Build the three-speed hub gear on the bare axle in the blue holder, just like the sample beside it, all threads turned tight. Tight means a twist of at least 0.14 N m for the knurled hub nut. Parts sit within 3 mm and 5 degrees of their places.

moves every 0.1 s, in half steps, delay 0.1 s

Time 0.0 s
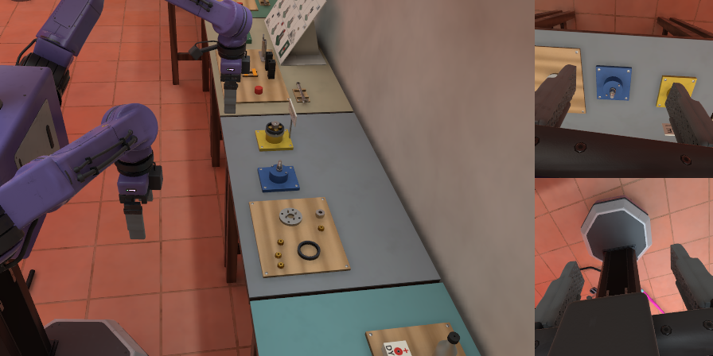C541 R450683423500600500503500400094e422612345 L488677525500600500497500600094e410610554

hold
B500500496
B501500486
B502500472
L501500496 B502500458
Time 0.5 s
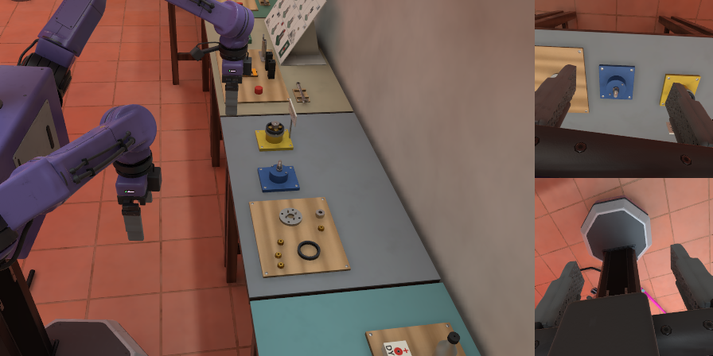C541 R449683421500600500501500400094e420612344 L490677522500600500500500600094e412610553

R501500496 B503500446
R499500494 B504500436
L501498496 B504500429
B504500424
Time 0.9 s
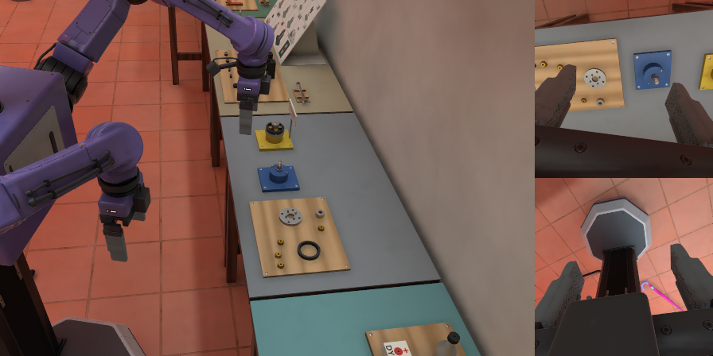C541 R444683405500600500482500402094e400612335 L504677496500600500518500598094e434610541

B505500422
B505500423
B504500426
B504500432
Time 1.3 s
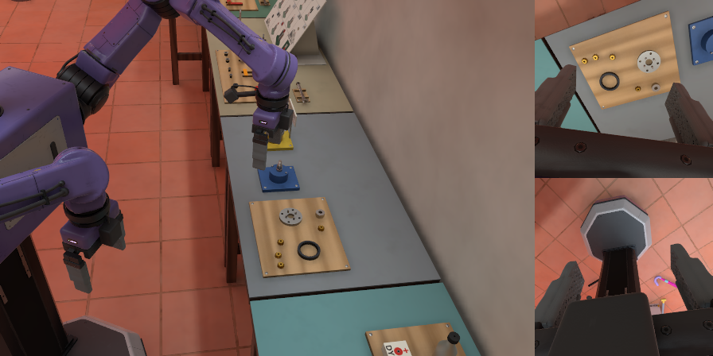C541 R435683387500600500460500408094e376612329 L513677463500600500540500592094e455610522

B504500440
L498500502 B503500451
B502500464
R501500504 L501500504 B501500478
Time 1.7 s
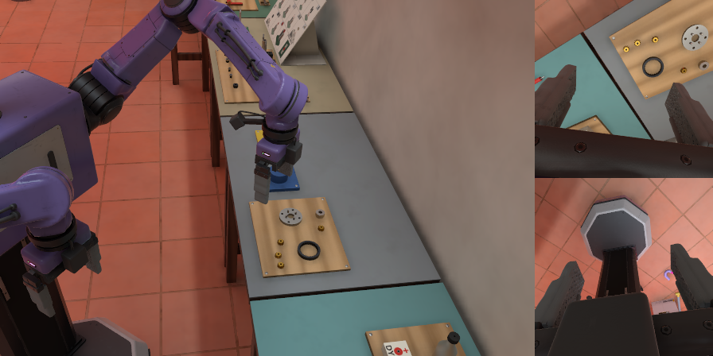C541 R426683377500600500447500415094e360612328 L515677440500600500553500585094e466610508

L501500506
hold
hold
hold
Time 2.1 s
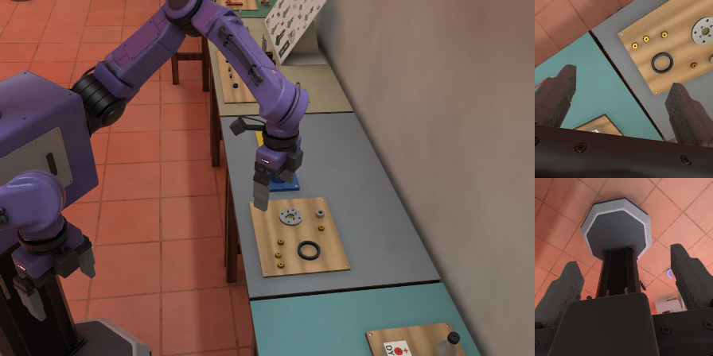C541 R425683377500600500446500416094e359612328 L515677439500600500554500584094e467610507

hold
hold
R500500500
hold
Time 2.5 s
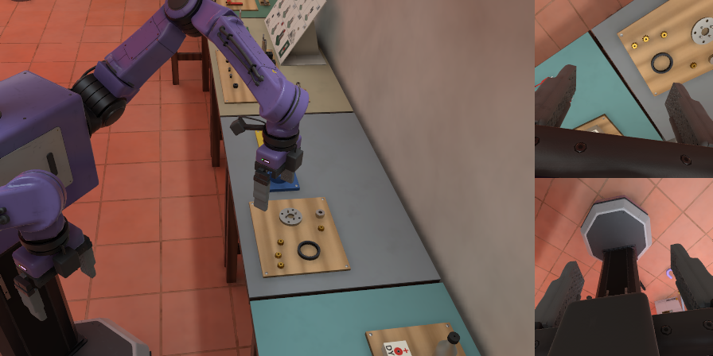C541 R425683377500600500446500416094e359612328 L515677439500600500554500584094e467610507

hold
hold
L500502502500500500480
L504512514500506500500
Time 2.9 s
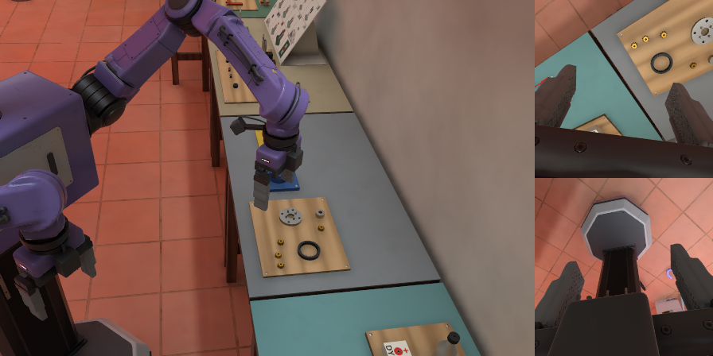C541 R426683377500600500446500416094e359612328 L515677439500600500554500584094e467610507

L511526531500512500500
L521550556500520500500
L530568576500526500500
L534582590500532500500e514564569
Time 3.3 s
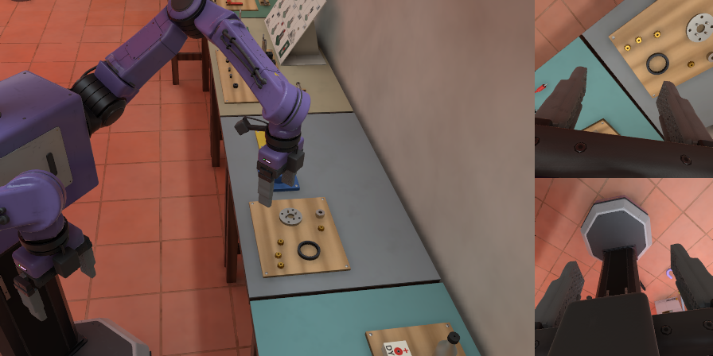C541 R425683377500600500446500416094e359612328 L518683445500600500561500579074e468612510

L534586594500534500500e513572571
L534586594500536500500e508576568
L534586594500534500500e501572563
L534586592502534500500e498572557
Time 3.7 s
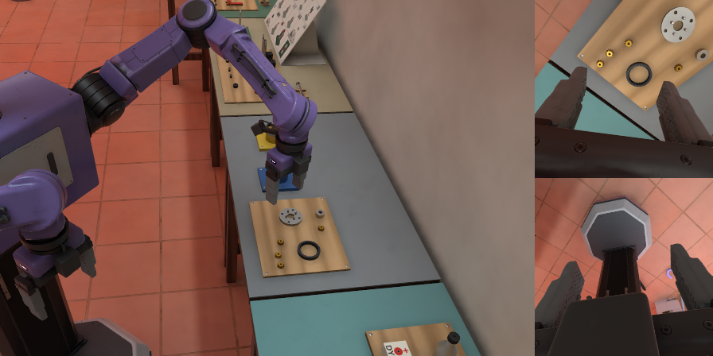C541 R426683377500600500446500416094e359612328 L525700464500600499578501563074e470628526

L534588592502534500500
L533594586502536498500
L530600578500534498500
L521604558500532498500
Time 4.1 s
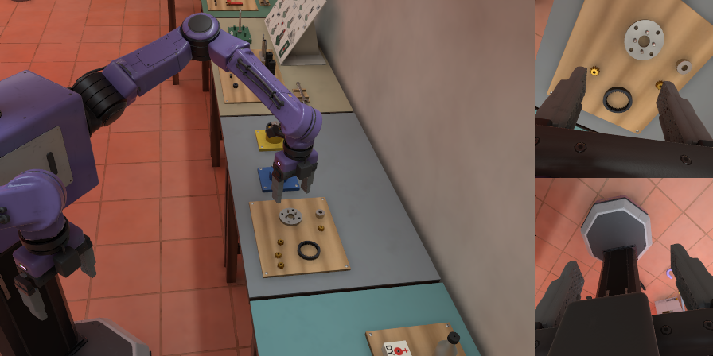C541 R426683377500600500446500416094e359612328 L530717479500600500590500544074e470640533

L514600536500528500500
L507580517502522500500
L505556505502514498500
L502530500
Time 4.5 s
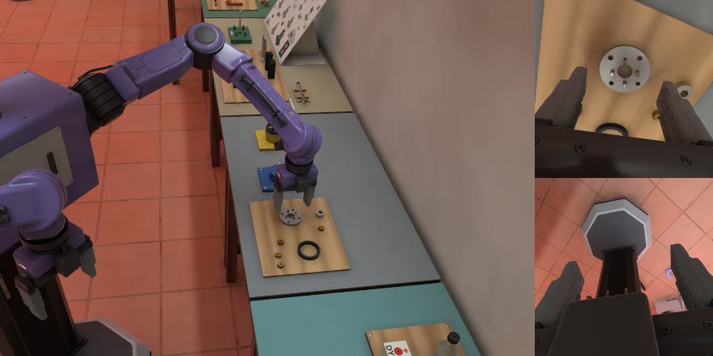C541 R426683377500600500446500416094e359612328 L532732484499600500595501531074e472644532

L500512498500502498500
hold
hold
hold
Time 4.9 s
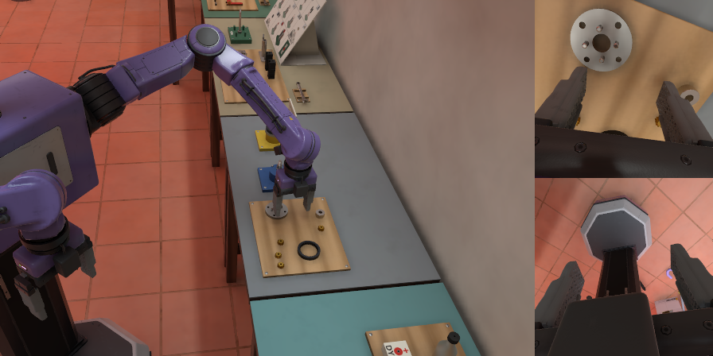C541 R426683377500600500446500416094e359612328 L532734484500600500596500530074e472644532

L493500505500514500500e490514516
L481502511500526500500
L474504516500538500500
L470506517500542500500
L470508519500544500500
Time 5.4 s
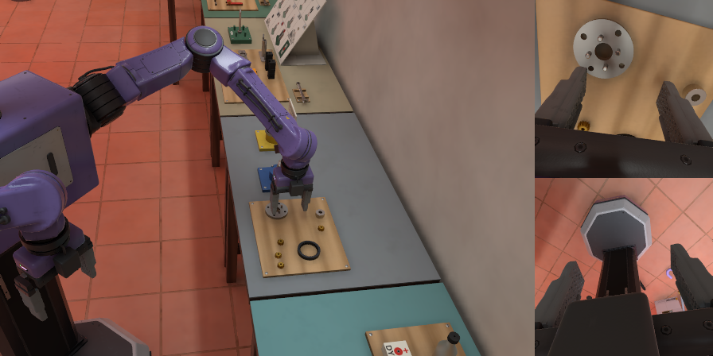C541 R426683377500600500446500416094e359612328 L529734486500600500599500514074e469648537

L470510517500542500500
L474514516500540500500
L478520513500536500500
L487526508500524500500
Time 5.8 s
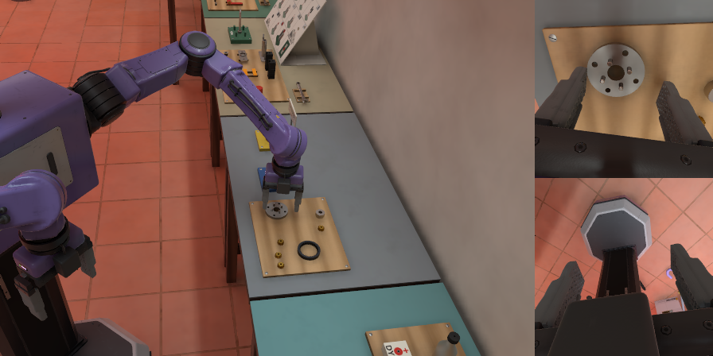C541 R426683377500600500446500416094e359612328 L525736489501600500600499491074e465654542

L494528503
L498522500
hold
L500502500500500500500
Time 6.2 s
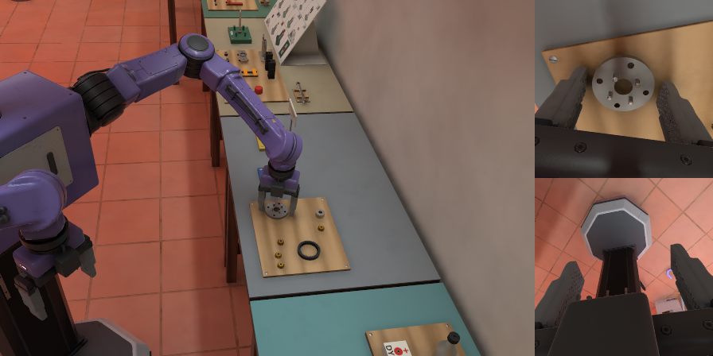C541 R426683377500600500446500416094e359612328 L523741490500600500598500480074e464655542

L500498500500500500479
hold
L500500500
hold
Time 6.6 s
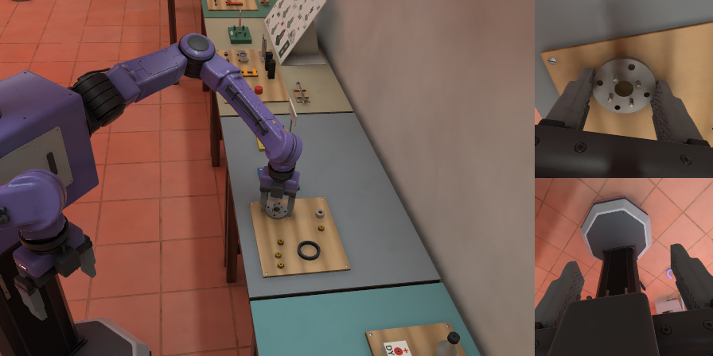C541 R426683377500600500446500416094e359612328 L523741490500600500598500480061e464655542

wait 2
L500480500
L500460502500502500500
L500434514500510500500
L501422532500518500500
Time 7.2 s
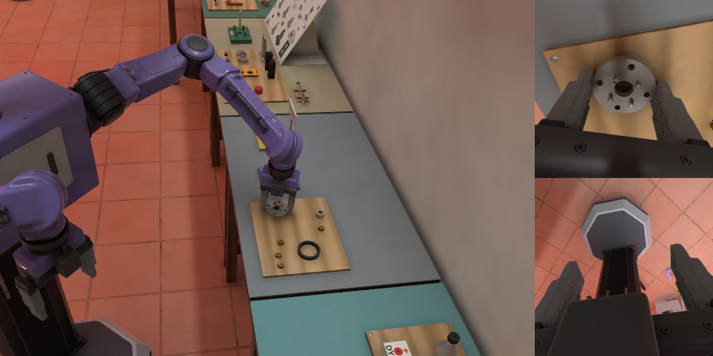C541 R426683377500600500446500416094e359612329 L523738490500600500598500480061e463657543

L503422562500524500500
L506432592500528502500
L505450616502528502500
L507464624502530502500
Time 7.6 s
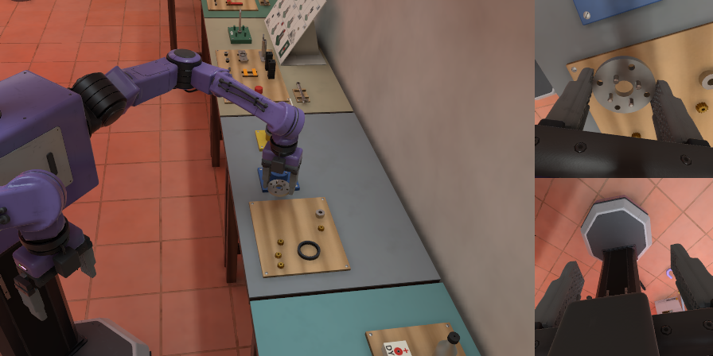C541 R426683377500600500446500416094e359612328 L524725499501600499594499467061e455670548

L505478616502526500500
L505488598502522500500
L502504568502514500500
L500516540
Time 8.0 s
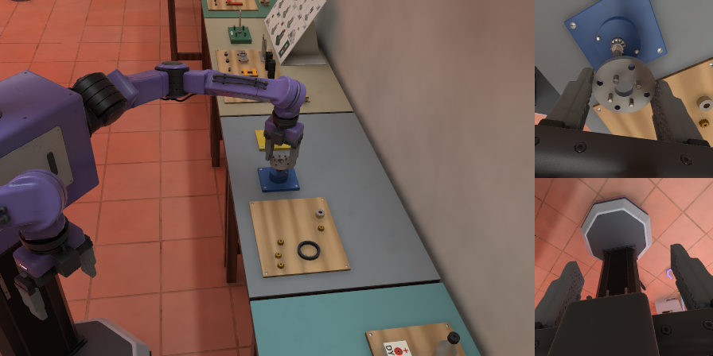C541 R426683377500600500446500416094e359612328 L525720520500600499588499452061e447679550

L500516516
hold
hold
hold
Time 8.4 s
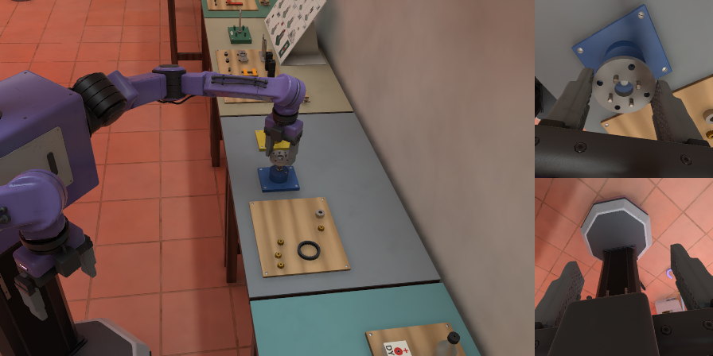C541 R426683377500600500446500416094e359612328 L525722525500600500586500450061e446680550

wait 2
L500500500
hold
L500504500
L500506500
L500510500e499510496
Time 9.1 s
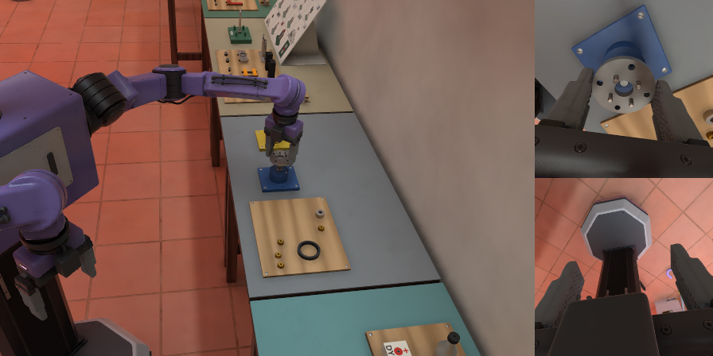C541 R426683377500600500446500416094e359612329 L525723525500600500586500450061e446681550

L500510500
L500510498
L498512498
L500512498
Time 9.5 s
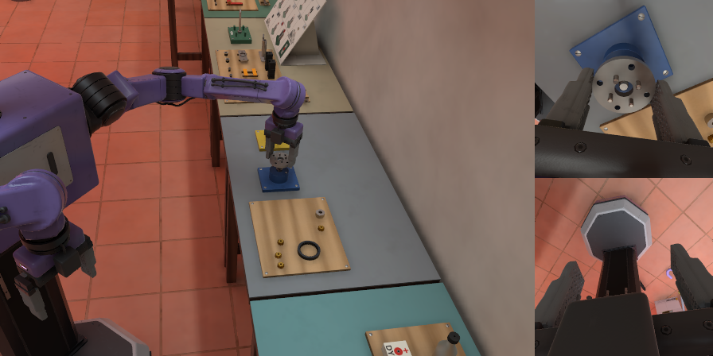C541 R426683377500600500446500416094e359612328 L525725525500600500586500450061e445682549

L500510500
L500510500
L498510500
L498512500
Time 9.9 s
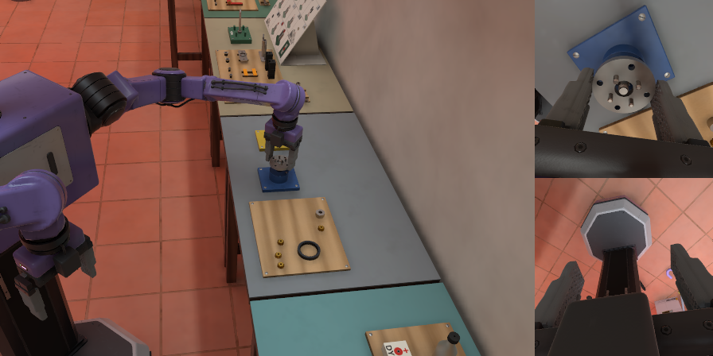C541 R426683377500600500446500416094e359612328 L525727525500600500586500450061e445683549

L500512500
L500510500
L500510500
L500510500
